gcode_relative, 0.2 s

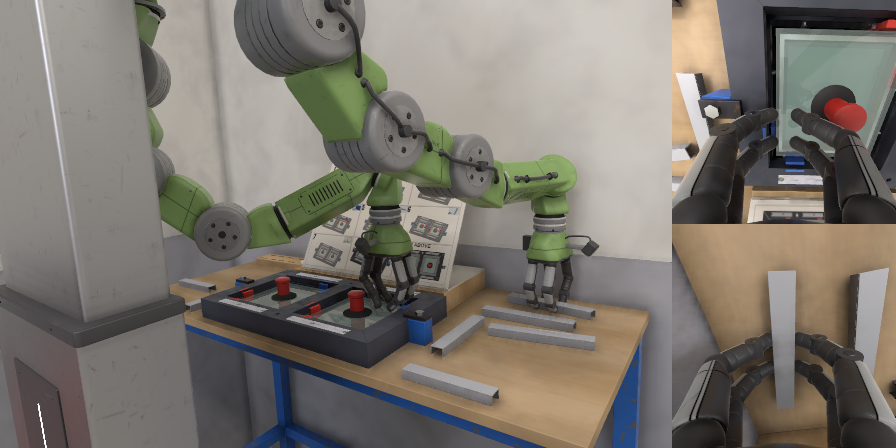R 647 -305 15, 1 0 -100, -99 15 -1, 19, tips 18 -17 146, 18 17 146, -18 17 146, -18 -17 146. L 394 -88 59, 0 0 -100, 0 100 0, 13, tips 18 15 147, 18 -15 147, -18 -14 147, -18 15 146. Base. Camera -318 -579 351, 75 64 -16, 64 -76 -7

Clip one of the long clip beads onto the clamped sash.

T1 G91 G1 X0.0 Y0.0 Z0.0 A0.0 B0.0 C0.0 S3.7
T2 G91 G1 X0.2 Y-12.1 Z2.0
